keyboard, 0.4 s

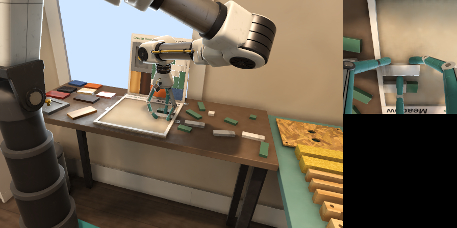R -11 455 848, 3 99 10, -70 -5 71, 44, tips 0 -28 200, 25 14 200, -25 14 200. Base. Camera 477, 2 47 88, 100 -5 0

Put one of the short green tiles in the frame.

> r3 w7 i9 l3 x1
